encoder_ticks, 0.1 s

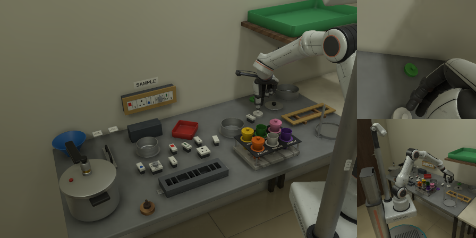R joints -24 26 97 -52 39 60, 702 209 73, 0 1 -100, 96 -27 -1, 18, tips 21 47 176, 33 86 178, 9 87 177, -14 57 94, -30 55 84. Torso joints 424. Base. Camera -692 509 842, 85 6 -52, 4 -100 -6
1780,2341,3155,1458,2496,2725,18,21,47,176,33,86,178,9,87,177,-14,57,94,-30,55,84,424,0,0,2048

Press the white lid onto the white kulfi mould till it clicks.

1779,2341,3157,1453,2495,2734,18,21,47,176,33,86,178,9,87,177,-14,57,94,-30,55,84,424,0,0,2048
